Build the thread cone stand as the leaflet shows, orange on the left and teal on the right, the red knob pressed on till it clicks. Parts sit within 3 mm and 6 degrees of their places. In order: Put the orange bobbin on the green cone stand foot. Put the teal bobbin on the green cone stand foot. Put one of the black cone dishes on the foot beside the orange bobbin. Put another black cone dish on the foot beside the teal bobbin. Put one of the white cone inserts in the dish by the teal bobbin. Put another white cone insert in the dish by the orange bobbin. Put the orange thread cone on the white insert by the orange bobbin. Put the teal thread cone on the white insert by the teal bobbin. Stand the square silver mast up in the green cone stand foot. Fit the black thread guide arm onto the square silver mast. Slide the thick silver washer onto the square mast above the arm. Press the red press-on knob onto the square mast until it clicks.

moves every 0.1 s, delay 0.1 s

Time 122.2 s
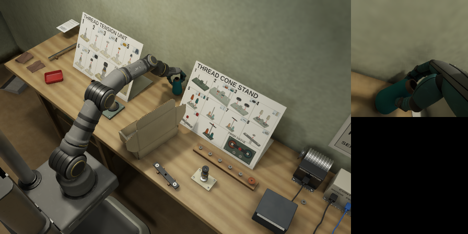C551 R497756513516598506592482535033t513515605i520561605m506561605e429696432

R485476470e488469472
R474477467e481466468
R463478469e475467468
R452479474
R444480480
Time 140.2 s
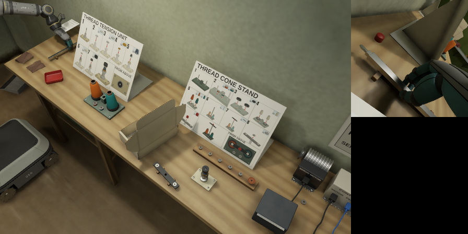C551 R342772599500600500572500431007t513530604i520549605m505549605e259701573

R496474495509494500500
R493474493512491500500
R491474492516489500500
R490476492517488499500
R491476492518487499500
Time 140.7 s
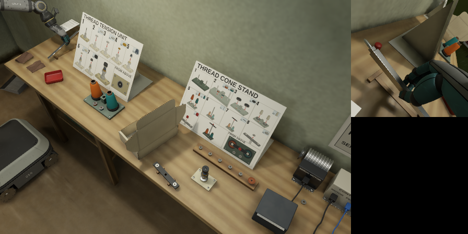C551 R340762598499599515579510439007t513529604i520549605m505549605e254690565

R490477492518487499500
R489476492519487500500
R487475494519487500500
R483473497519487500500
R477471500518486501500
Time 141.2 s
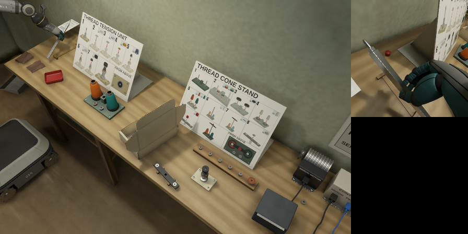C551 R335751595495591541589523460007t513529604i520549605m505549605e246679551

R471468504518486501500
R467466507518486502500
R464464509519486502500
R463465510519486502500
R463464511519486502500t503515495
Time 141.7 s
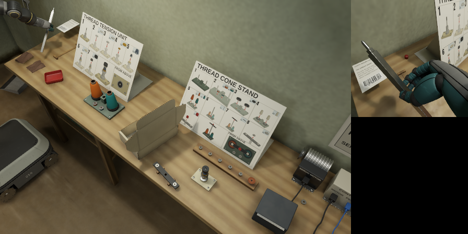C551 R322737597483576562594532487007t512529604i520549605m505549605e234673542

R463464511518486502500
R463464511518485502500
R463464511519485502500
R463464511519485502500
R464464511519486502500
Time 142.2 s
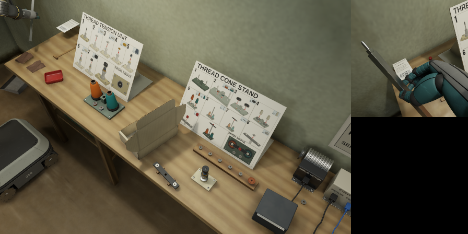C551 R305721602467557575593533516007t513529604i520549605m505549605e221670541

R465466511518486502500
R468469510517487502500
R474475509514489502500
R481480507511492501500
R489488504506495501500
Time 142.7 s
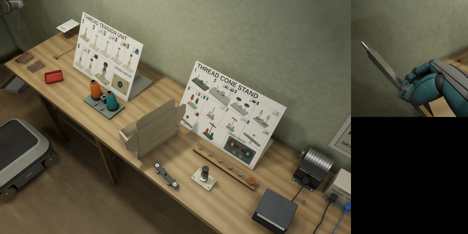C551 R289707607451536580587527541007t513529604i520549605m505549605e214670542

hold
hold
hold
hold
hold
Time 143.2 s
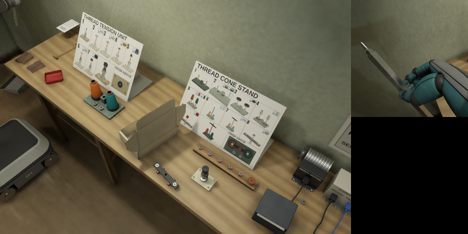C551 R286704607448531579585526546007t513529604i520549605m505549605e213670542

B500499500
B500495500
B499488500
B498480500
B498473501
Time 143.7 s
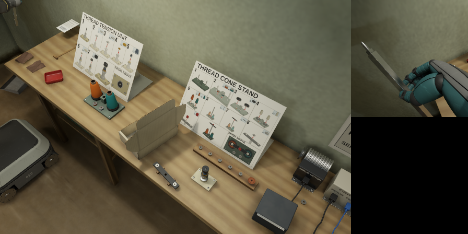C551 R287704606448532579585526546007t513529604i520549605m505549605e215670541

B498467501
B498462501
B497456501
B496450501
Rm500490495 B496444501
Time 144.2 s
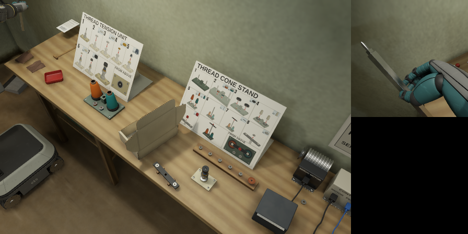C551 R300704595447531579585526546007t513529604i520549605m505549605e227670529

B496440501
B496436501
B495432501
B495429502
B495426502
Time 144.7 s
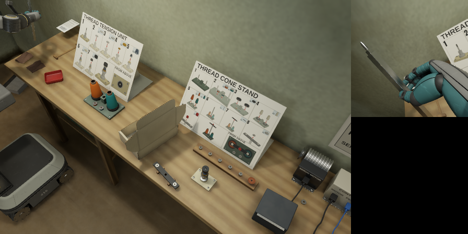C551 R323704573447531579585526547007t513529604i520549605m506549605e250670507

B495425502
B495423502
B494423502
B494423501
R500499500 B495424501
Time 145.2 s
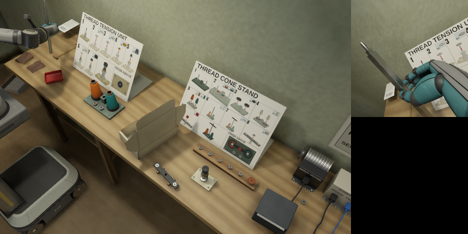C551 R351704547446531578584526547007t513529604i520549605m506549605e278670481

B495425501
B495427502
B495429502
B495432502
B495436501
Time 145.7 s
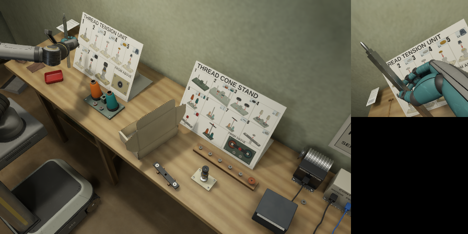C551 R378704521446531578584526548007t513529604i520549605m506549605e306670455

B496440501
B497445501
B497450501
B497456501
B497461501
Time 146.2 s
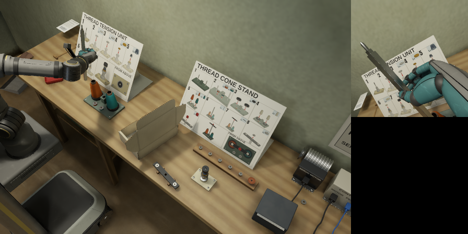C551 R401704501446531578584526548007t513529604i520549605m506549605e329670435

B497467501
B498474500
B499481500
Rt504515495 B499488500
hold
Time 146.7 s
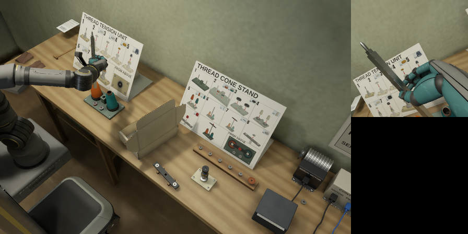C551 R412704491446531578584526548007t513529604i520549605m506549605e340670424

hold
hold
hold
hold
R500501501502498500500
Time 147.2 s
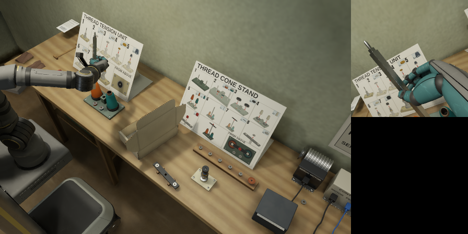C551 R413704490446531578584526548007t514529604i520549605m506548605e341670423

R500502502505497500500
R500504503508494500500t501516494
R500506504511492500500
R499508506513490501500
R499509507514489501500
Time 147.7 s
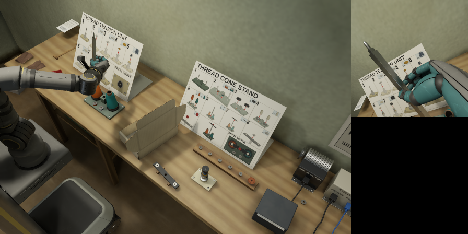C551 R412705491441525577581521555007t514529604i520549605m506548605e345670422

R499509507515489501500
R499508506515489500500
R499508506514489501500
R499507506513490501500
R499506506511492501500
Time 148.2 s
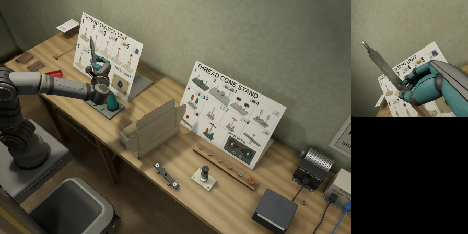C551 R411708494428508569570508571007t514529604i520549605m506548605e359672421

R499504504508494500500
R499502502
R500501501502499500500
hold
hold
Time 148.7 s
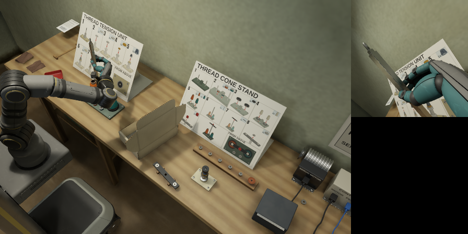C551 R410710495423500563563500577007t514529604i520549605m506548605e366674421

hold
hold
hold
R501499499
hold
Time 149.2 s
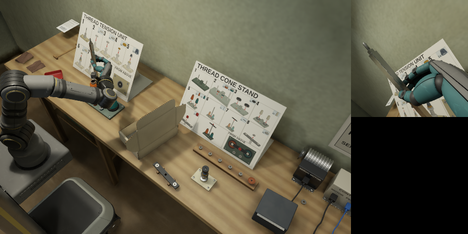C551 R410710495423500563563500577007t514529604i520549605m506548605e367674421

hold
hold
hold
R501507500500500498500
R500516500501500496500
R500525501501500494500
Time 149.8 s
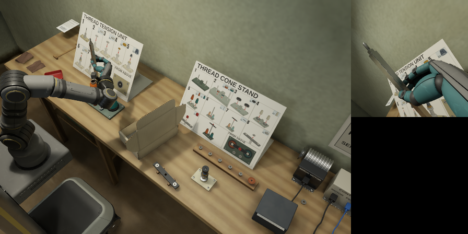C551 R411710495423500563563499577007t514529604i520549605m506548605e367674421

R500531501501501495500
R500534501500501496500
R500534500
R500529500
R500523500
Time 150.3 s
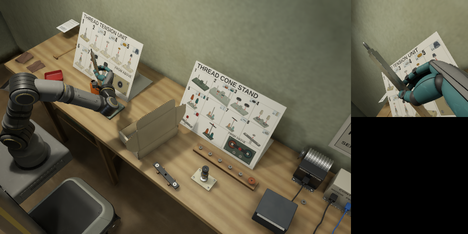C551 R411724495423504564564494577007t514529604i520549605m506548605e374677421

R500517500
R500511500
R500506500
hold
hold
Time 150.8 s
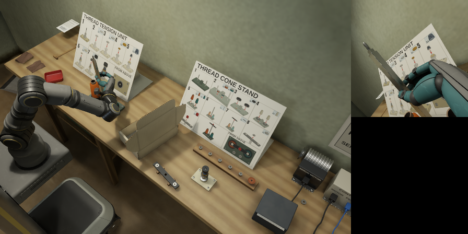C551 R410731495423505564564494577007t514529604i520549605m506548605e378680422

R501499500
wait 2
R500500500500499500500
hold
R501501500t500516494i499494498m499492496
R501502500
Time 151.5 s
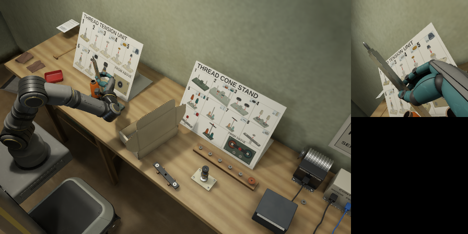C551 R410732495423505563563494577007t514529604i520549605m506548605e379680422

R501503500
R500504500
R500504500
R500504500
R500505500
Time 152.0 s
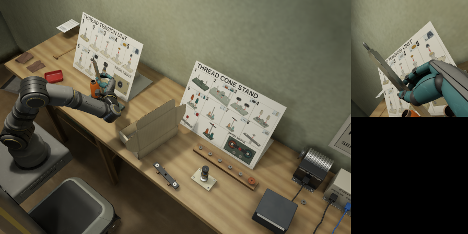C551 R411734495423505563563494577007t513529604i520549605m505548605e380681422

R500506500
R500506500
R501506500
R501506500
R501507500
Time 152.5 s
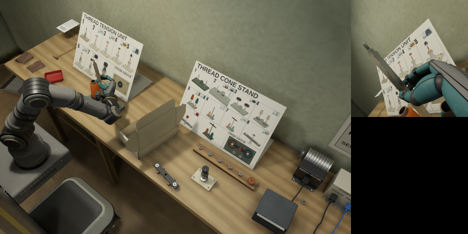C551 R411736495423505563563494577007t513529604i520549605m505548605e381682422

R500506500
R500506500
R500506500
R500507500
R500506500
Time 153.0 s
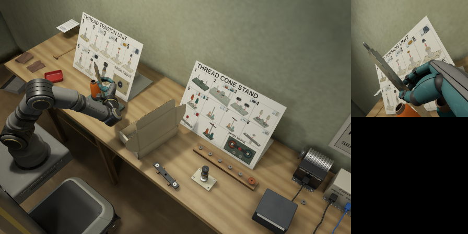C551 R411739495423505563563494577007t513529604i520549605m505548605e383683422

R500505500
R500503500
hold
R500499500
hold
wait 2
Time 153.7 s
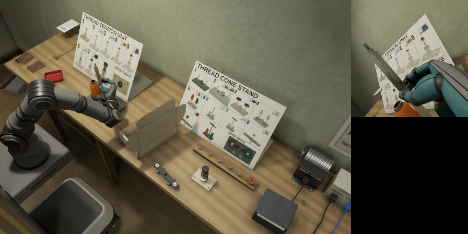C551 R411741495423505563563494577007t513529604i520549605m505548605e385684422

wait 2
Rt501514495i498495498
Rt500506498i499498499m500496498
Rt500499500i501500500m500501500
R501499500t500499500i501501500
R505499497t500499500i500502500m500502500
R509498492499500499500t500499500i500503500m500502500
R512494484497501499500t500497500i500504500m500504500
R512487478495501497500t500498500i500502500
R508477471492502495500t500493500i500507500m500508500
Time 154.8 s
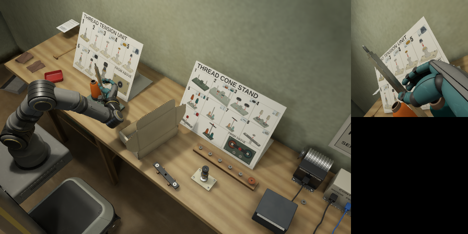C551 R413740492423506563563495577014t513526605i521553605m505552605e384684421

R504470465489503493500t500491500i500509500m500510500
R502469458486504491500t500492500
R502471452484504490500
R506477447483503489500
R510483442483503488500
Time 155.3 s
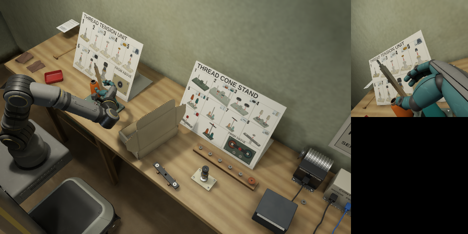C551 R416729476428526565567501574033t513517605i521562605m505563605e369675418

R513487440483503488500
R515489438483503487500
R515489438483503488500
R515489438483502488500
R514489439483502488500
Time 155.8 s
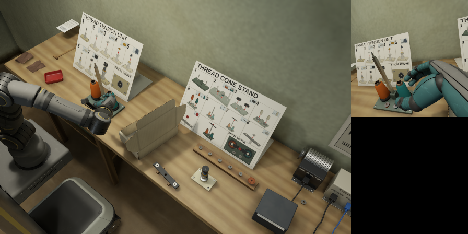C551 R421724450439554558572506569034t513516605i521563605m505563605e360672416

R514490440483502487500
R514490440483503487500
R514490440483503487500
R514490440483503488500
R514491440483503488500
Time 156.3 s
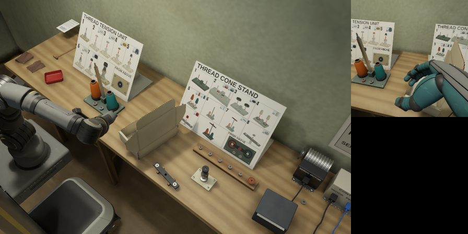C551 R428720422455578543576508564034t513516605i521563605m505563605e360672413

R516494444484503488500
R519498449485502488500
R525507461487501489500
R531517472488500490500
R537528487491499491500
